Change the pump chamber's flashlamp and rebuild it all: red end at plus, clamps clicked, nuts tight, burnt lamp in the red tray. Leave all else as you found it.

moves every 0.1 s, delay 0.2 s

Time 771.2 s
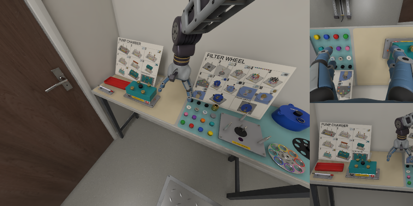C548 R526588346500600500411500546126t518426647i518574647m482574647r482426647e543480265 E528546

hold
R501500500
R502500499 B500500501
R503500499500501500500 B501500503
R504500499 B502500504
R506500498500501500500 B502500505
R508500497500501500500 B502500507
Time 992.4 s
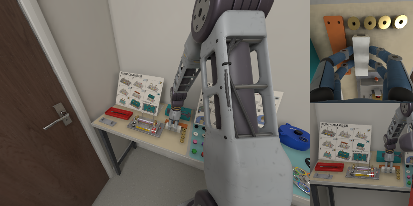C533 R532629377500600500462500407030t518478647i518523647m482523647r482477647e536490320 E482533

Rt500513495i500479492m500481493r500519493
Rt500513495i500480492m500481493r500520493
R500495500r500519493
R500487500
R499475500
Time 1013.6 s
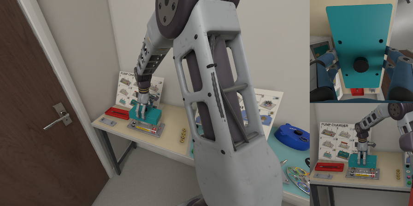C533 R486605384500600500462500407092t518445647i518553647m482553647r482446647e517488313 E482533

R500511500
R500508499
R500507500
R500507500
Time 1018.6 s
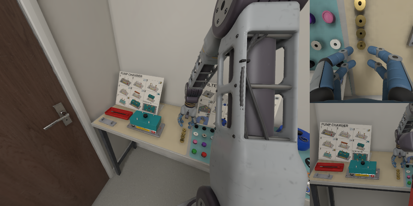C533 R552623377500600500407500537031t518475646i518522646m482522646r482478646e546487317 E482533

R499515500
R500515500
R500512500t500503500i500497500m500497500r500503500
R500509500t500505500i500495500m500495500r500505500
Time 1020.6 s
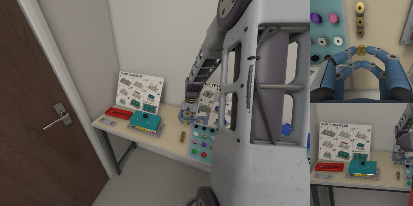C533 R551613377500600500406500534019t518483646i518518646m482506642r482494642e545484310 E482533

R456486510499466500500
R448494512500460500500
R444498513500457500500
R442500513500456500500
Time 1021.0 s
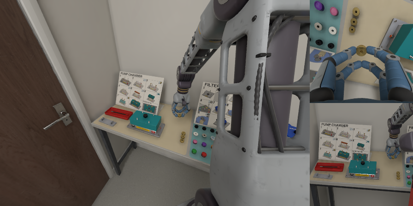C533 R536602381500600500400500497019t518483646i518518646m482506642r482494642e539481305 E482533

R442501513500456500500
R443500512500456501500
R443500513500456501500
R443500513500456500500
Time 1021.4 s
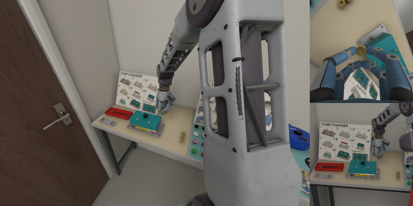C533 R512601386501600500423501437019t518483646i518518646m482506642r482494642e529484310 E482533

R444500513500457500500
R450500511500461500500
R458500509500468501500
R469502507500476501500
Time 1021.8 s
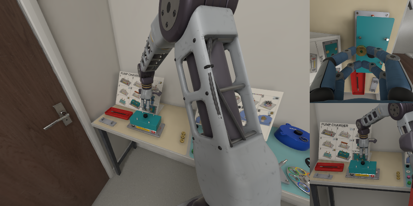C533 R490601391501600500470500405019t518483646i518518646m482506642r482494642e517490316 E482533

R480506504500484500500
R489508503500491500500
R495509501
R498506500501499501500
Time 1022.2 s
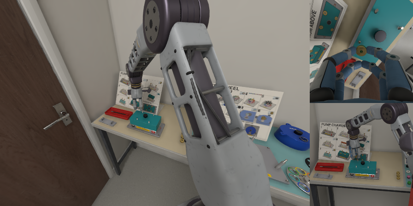C533 R472603395501600500516500401019t518483646i518518646m482506642r482494642e510495320 E482533

R499503500
hold
hold
hold
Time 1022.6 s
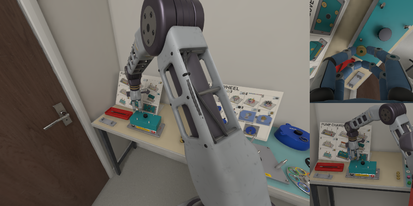C533 R471605395500600500520500402019t518483646i518518646m482506642r482494642e509496321 E482533

R506502501
R512504502
R512504502
R508503501
R504504501
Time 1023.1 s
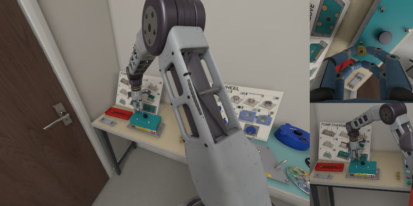C533 R473606396500600500520501402019t518483646i518518646m482506642r482494642e510496322 E482533

R501506500
R500508500
R500507500
hold
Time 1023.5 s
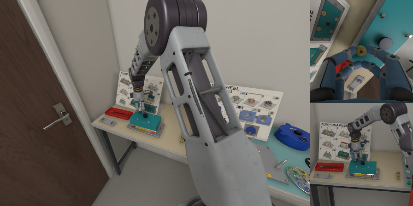C533 R476608396500600500520501402019t518483646i518518646m482506642r482494642e511497322 E482533

hold
hold
R500500503499524500500
R499500507499549500500
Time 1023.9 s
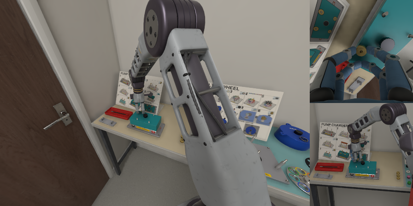C533 R475610396500600500520501402019t518483646i518518646m482506642r482494642e510497323 E482533

R501500508500558500500
R503499508500558500500
R505499507500558500500
R506500506500558500500
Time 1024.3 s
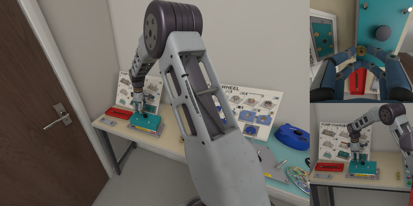C533 R475610398500600500474500404019t518483646i518518646m482506642r482494642e510499325 E482533

R508499504500558500500
R509499503500558500500
R509499501500558500500
R508499499500558500500
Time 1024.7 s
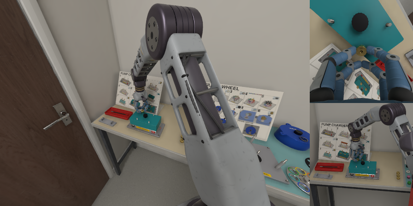C533 R478610401500600500405500468019t518483646i518518646m482506642r482494642e511499326 E482533

R508499497500558500500
R508499495501558500500
R506499494501558500500
R505499494500555501500t500513495i500481493m500491496r500509496
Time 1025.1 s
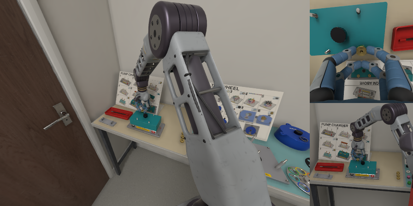C533 R482610400500600500414500552019t518483646i518518646m482506642r482494642e513498326 E482533

R503499495500536501500t500505499i500493498m500497499r500503499
R502499498500516500500t500499500i500501500m500501500r500499500
hold
hold
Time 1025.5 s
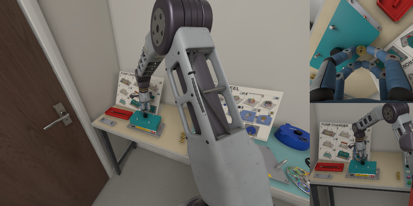C533 R484610398500600500471500596020t519483647i518519647m482506642r482494642e514496324 E482533

Rt500500499i500500499m500501500r500499500
Rt500498500i500502500m500503500r500497500
Rt500495500i500505500m500509502r500491502
R499500501500489500500m500511503r500489503
R497500505500466500500t500498500i500502500m500511503r500489503
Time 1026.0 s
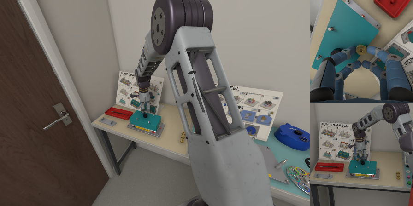C533 R484610398500600500475500597024t519481647i518520647m482508643r482492643e514496324 E482533

R495501507500448500500i500499500
R494501506500442500500m500505501r500495501
R493500505500442500500r500497501
R492499504500442499500m500502501
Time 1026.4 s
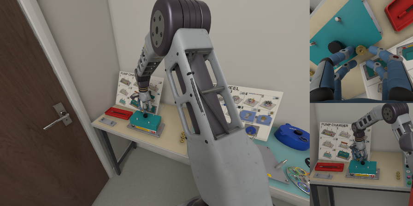C533 R483610400500600500436500577032t519476647i518524647m482520646r482480646e514497325 E482533

R491500502500441499500
R491500499500441500500
R491500497500441500500
R492500496500441500500
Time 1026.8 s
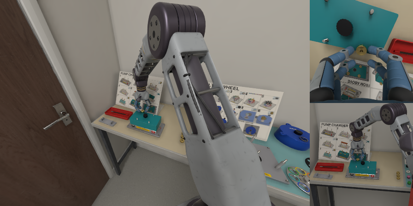C533 R480610401500600500400500500031t519477647i518523647m482523647r482477646e512499326 E482533

R493500495500442500500t500504500i500497500m500497500r500503500
R495500493500442499500t500506500i500495500m500495500r500505500
R496500492500441499500i500495500m500495500
R498500491500441500500t500502500i500498500m500498500r500502500
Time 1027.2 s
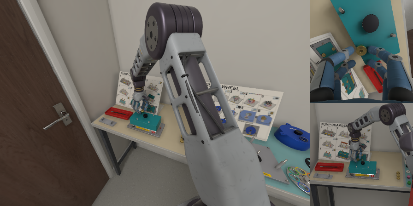C533 R476610399500600500436500423029t519478647i518522647m482523647r482478647e510499325 E482533

R500500492500453500500t500506497i500491497m500492497r500507497
R500500496500477500500t500513494i500482492m500483493r500516493
R500500501500505500500t500518492i500476489m500478490r500522490
R500499505500534500500r500516493
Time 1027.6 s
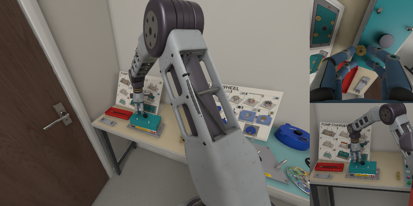C533 R475610396500600500513500401022t519481647i518519647m482517646r482483646e510497323 E482533

R501499508500552500500t500518493i500476490m500489495r500511496
R502499509500557500500
R504499508500558500500t500516494i500479491m500492497r500508497
R505500506500558501500t500517493i500476489m500490495r500510495
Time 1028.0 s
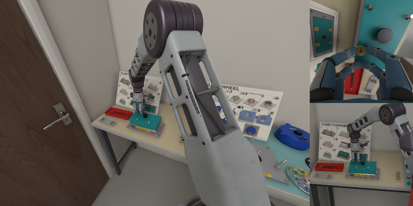C533 R475610397500600500485500401019t519482646i518517646m482506641r482494641e510498324 E482533

R507500505500558501500t500516494i500478491m500491496r500508496
R508499504500558500500t500515495i500480492m500492497r500507497
R508500502500558500500t500514495i500481492m500493497r500506497
R508500500500557500500t500513495i500482493m500495498r500504498
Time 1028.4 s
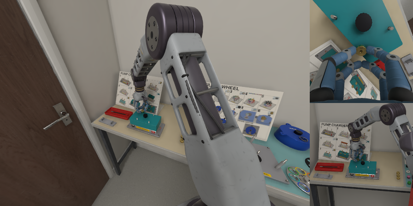C533 R478610401499600500410499457019t519483646i518518646m482506642r482495642e511499326 E482533

R508500498500557500500t500510496i500486495m500499499r500501500
R508500496500558500500t500507497i500490497m500503501r500497501
R507500495500558500500t500504499i500495499m500507503r500493503
R506500493500558500500i500494498m500505502r500495502
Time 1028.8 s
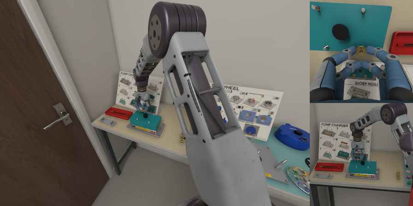C533 R481610401500600500409500541020t519482647i518518646m482506643r482494642e513499326 E482533

R504500494500548500500t500503499i500496499m500501500r500499500
R502500496500527500500t500501499i500499499m500496498r500504498
R501500499500510500500t500500499i500499500m500497499
Rt500499500i500500499m500499499r500502499
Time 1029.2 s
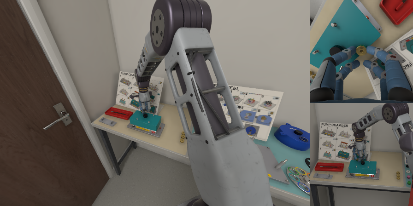C533 R484610398500600500467500594021t519482647i518519647m482512645r482489644e514497324 E482533

Ri500501500r500499500
Rt500499500m500502500r500498500
Rt500496500i500504500m500505501r500495501
Rm500509502r500490502
R499500502500485500500t500498500m500510503r500489503
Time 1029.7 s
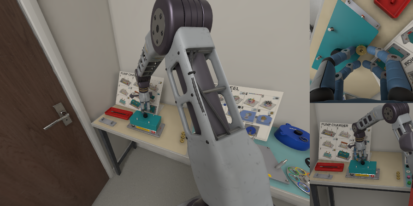C533 R484610398500600500475500597025t519480647i518521647m482510643r482491643e514496324 E482533

R497500505500461500500i500501500m500509503r500491503
R495500507500446500500i500499500r500494502
R494500506500442500500i500499500
R493500504500442500500m500502500
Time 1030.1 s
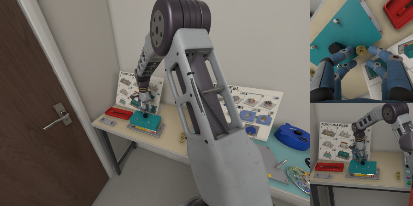C533 R483610399500600500450500587031t519477647i518524647m482519646r482480646e514497324 E482533

R492500503500441500500
R491500501500441500500
R491500499500441500500
R491500497500441499500
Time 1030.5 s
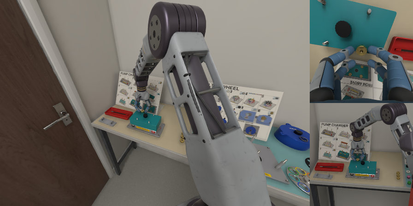C533 R480610401500600500400500506030t519477647i518523647m482523647r482478647e512499326 E482533

R492500496500442499500t500501500
R494500494500442500500t500504500i500496500m500496500r500504500
R495500493500441500500t500506500i500495500m500495500r500505500
R496500492500441500500t500506500i500495500m500495500r500505500
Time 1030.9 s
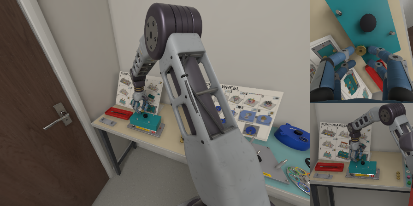C533 R476610400500600500431500427030t519477647i518523647m482523647r482478647e510499326 E482533

R498500491500442500500t500501500i500499500m500499500r500501500
R500500493500457500500t500507496i500490496m500491496r500509496
Rt500514494i500481492m500482492r500518492
R500500502500512500500t500518492i500477489m500478490r500522490
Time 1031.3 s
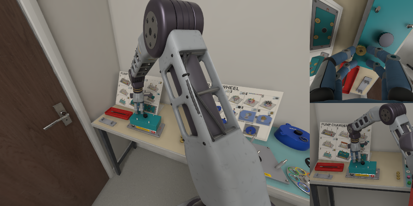C533 R475610396500600500510500400023t519480647i518519647m482518646r482482646e510498324 E482533

R500499506500539500500t500514494i500481492m500489495r500511495
R502499508500554500500t500509497i500489496m500501501r500499501
R503499508500558500500t500507498i500492497m500504502r500496502
R505500507500558500500i500490496m500502501r500498501
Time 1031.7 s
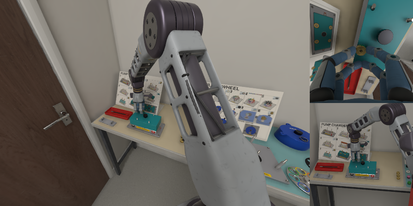C533 R475610397500600500480500402020t519482646i518517646m482506641r482494641e510498324 E482533

R506500506500557500500t500510496i500487495m500498499r500502499
R508500505500557500500t500512496i500485495m500495498r500505498
R509500503500558500500t500513495i500482493m500493497r500507497
R509499501500558500500t500514494i500480491m500492496r500508496
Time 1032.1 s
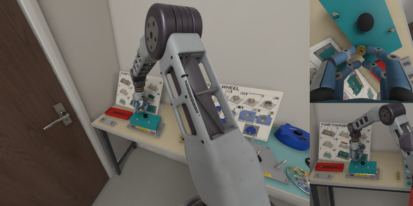C533 R477610400500600500419500442020t519482646i518518646m482508642r482492642e511499326 E482533

R509499499500558501500t500515493i500477490m500490495r500510495
R508500497500558501500
R507500496500558500500t500515494
R506499494500557500500
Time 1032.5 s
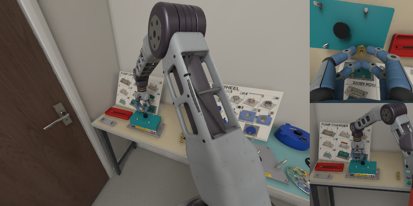C533 R481610401500600500406500535019t518483646i518518646m482506641r482495642e513499326 E482533

R505499493500557500500t500514494i500478491m500491496r500509496
R504499494500544500500t500507497i500489496m500496498r500504498
R502499497500523500500t500500499i500499500m500500501r500500501
R501500499500508500500t500499500i500501500m500501500r500499500
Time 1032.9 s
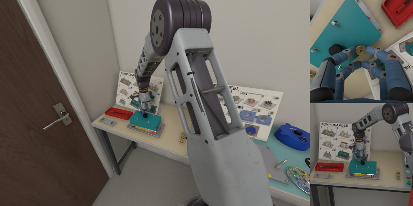C533 R484610398500600500463500593019t518483646i518518646m482506642r482495642e514497324 E482533

hold
Rt500499500m500501499r500499499
Rt500499500i500501500m500501500r500499500
Rt500497500i500503500m500503500r500497500
R500500500500499500500i500503499
R498500502500482500500t500499500i500502500m500506501r500494501
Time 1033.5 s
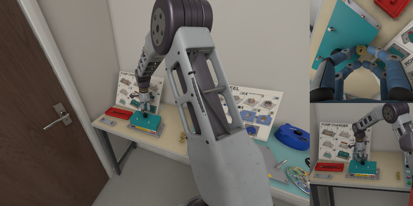C533 R484610398500600500475500597024t518480646i518520646m482508642r482492642e514496324 E482533

R496500506500459500500m500509503r500491503
R495500507500446500500t500499501m500509504r500490504
R494500506500442500500t500499500m500508503r500492503
R492499504500441500500t500499500m500505502r500494502
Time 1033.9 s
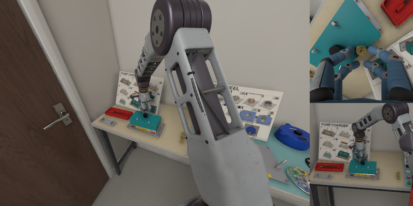C533 R483610399500600500448500586029t518478646i518523646m482514643r482487643e514497324 E482533

R491500503500441499500
R492500501500441499500
R491500499500441500500m500501500
R492500497500442500500m500501500
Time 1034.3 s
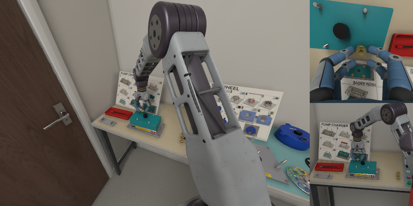C533 R480610401500600500401500515030t518477646i518523646m482522646r482478646e512499326 E482533

R492500496500442500500m500499500r500501500
R494500494500441500500t500504500i500497500m500496500r500504500
R495500492500441500500i500496500r500505500
R497500492500441499500t500505500i500496500m500495500r500505500
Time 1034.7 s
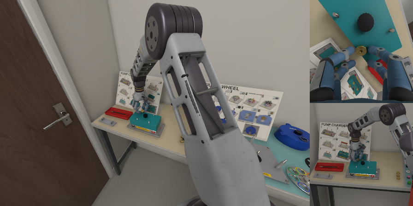C533 R476610400500600500425500434030t518477646i518523646m482522646r482478646e511499326 E482533

R498500492500442499500t500502500i500496500
R499500493500460500500i500498500
R500500497t500508497i500489496m500490496r500510496
R501500502500515500500t500515494i500481492m500482492r500519492
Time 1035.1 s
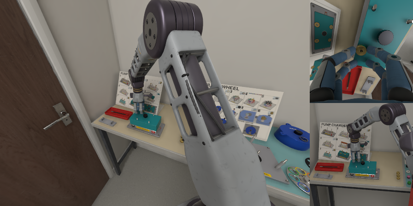C533 R475610397500600500493500400023t518481647i518520646m482518646r482483646e510498324 E482533

R501500507500541500500t500518492i500477490m500479490r500521490
R502499508500554500500t500517493i500479491m500487494
R503499508500558500500t500518493i500477490m500488494r500513494
R505500507500558500500
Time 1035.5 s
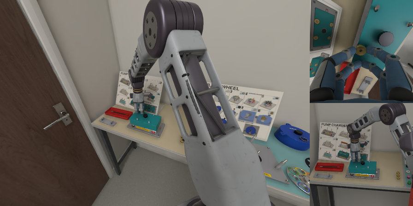C533 R475610397500600500489500401020t518482646i518517646m482506642r482494642e510498324 E482533

R507499506500558500500r500512494
R508499504500558501500
R509500502500558501500t501516493i500478491m500489495r500511495
R509500501500558500500t501515494i500479492m500490496r500510496
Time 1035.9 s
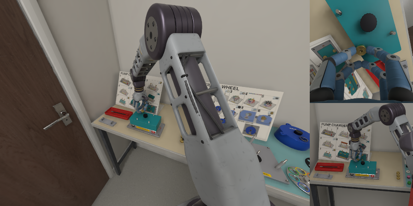C533 R477610400500600500417500444019t518483646i518518646m482506642r482495642e511499326 E482533

R509499499500557500500i500480492m500491496r500509496
R508499496500557500500t500514495m500492497r500508497
R507500495500558500500t500512495i500482493m500493497r500506497
R506500494500558500500t500511496i500484494m500495498r500505498
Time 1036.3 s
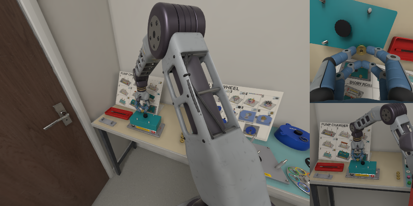C533 R481610401500600500404500527019t519483646i518518646m482506642r482495643e513499326 E482533

R505500493500557501500t500510496i500486495m500496498r500504498
R503500494500542501500t500504498i500494498m500498499r500502499
R501500497500521500500t500500499i500499500m500499500r500501500
R500500499500507500500t500499500i500501500m500501500r500499500
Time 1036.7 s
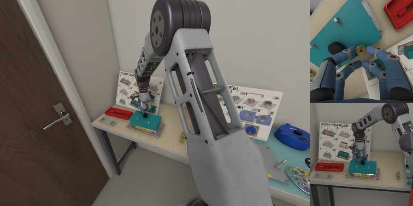C533 R484610398500600500457500591020t518483646i518518646m482506643r482494643e514497324 E482533

hold
Rt500499500i500501500m500501500r500499500
Rt500498500i500501500m500502500r500498500
Rt500495500i500505500m500507501r500493501
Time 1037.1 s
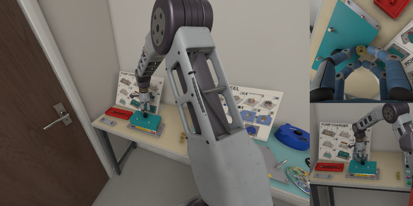C533 R484610398500600500476500597024t518481646i518520647m482508643r482493643e514496324 E482533

R500500501500494500500t500496500m500511502r500488502
R498500504500473500500t500499500i500503500m500511502r500488502
R496500506500452499500i500499500m500508502r500491502
R494500507500442499500
R493500506500440500500m500503501r500497501
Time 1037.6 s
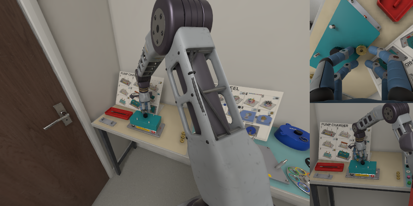C533 R484610398500600500467500594032t518476646i518524647m482516644r482485645e514497324 E482533

R492500504500440500500
R491500502500441499500
R491500500500441499500
R491500498500440500500t500502500i500498500m500499500r500502500
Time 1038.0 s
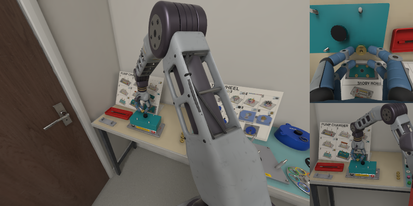C533 R481610401500600500404500526030t518477646i518523647m482522646r482478646e513499326 E482533

R492499496500440500500t500505500i500495500m500496500r500504500
R493500494500441500500i500495500r500505500
R495500493500441500500t500505500i500495500m500496500r500505500
R496500493500446499500t500501500i500498500m500499500r500501500
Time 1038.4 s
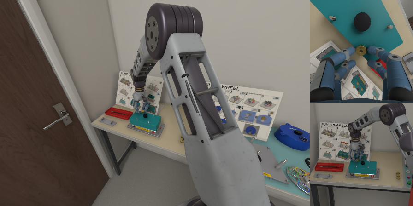C533 R477610400500600500419500441026t518479646i518521647m482521646r482479646e511499326 E482533

R497500496500468499500t500507497i500489496m500491497r500509497
R499500499500496500500t500514494i500480491m500482493r500517492
R502500504500527501500t500518492i500475488m500479490r500521490
R504500507500548500500t500517493i500477489m500486493r500514493
